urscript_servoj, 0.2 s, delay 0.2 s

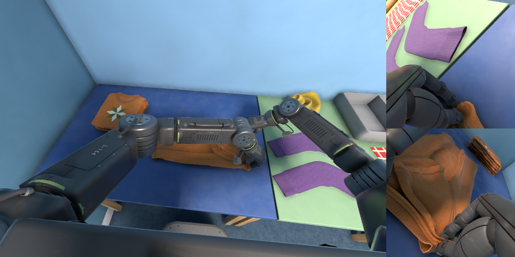R joints 46 42 -56 73 101 -66 -75, 524 -201 795, 0 8 -100, 6 99 8, 0, tips 13 30 105, 17 43 106, 3 43 105, -11 39 103, -23 39 92. L joints 62 -3 -93 75 73 -51 -20, 389 -195 795, 1 9 -100, 11 99 9, 0, tips 13 -34 105, 18 -48 106, 6 -46 107, -11 -39 102, -23 -41 92. Torso joints 719. Base. Head 5 54. Camera 125 4 1379, 58 5 -81, 8 -100 0
servoj([0.8004, 0.7407, -0.9859, 1.2674, 1.7590, -1.1533, -1.3152]) # right
rq_move(255) # right
set_thumb([0.013, 0.030, 0.105]) # right
set_index([0.017, 0.043, 0.106]) # right
set_middle([0.003, 0.043, 0.105]) # right
set_ring([-0.011, 0.039, 0.103]) # right
set_little([-0.023, 0.039, 0.092]) # right
servoj([1.0803, -0.0581, -1.6242, 1.3081, 1.2736, -0.8988, -0.3407]) # left
rq_move(254) # left
set_thumb([0.013, -0.034, 0.105]) # left
set_index([0.018, -0.048, 0.106]) # left
set_middle([0.006, -0.046, 0.107]) # left
set_ring([-0.011, -0.039, 0.102]) # left
set_little([-0.023, -0.041, 0.092]) # left
set_torso([0.719])
set_base([0.000, 0.000, 0.0000])
set_head([0.0799, 0.9487])

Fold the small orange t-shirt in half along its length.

servoj([0.8231, 0.7652, -0.9855, 1.3347, 1.7420, -1.1687, -1.2467]) # right
set_thumb([0.018, 0.070, 0.081]) # right
set_index([0.016, 0.020, 0.094]) # right
set_middle([0.004, 0.032, 0.099]) # right
set_ring([-0.011, 0.039, 0.102]) # right
set_little([-0.023, 0.040, 0.092]) # right
servoj([1.1065, -0.0231, -1.6060, 1.3884, 1.2589, -0.9185, -0.2813]) # left
rq_move(255) # left
set_thumb([0.019, -0.073, 0.080]) # left
set_index([0.016, -0.025, 0.095]) # left
set_middle([0.004, -0.032, 0.099]) # left
set_ring([-0.010, -0.039, 0.102]) # left
set_base([0.000, 0.000, -0.0002])
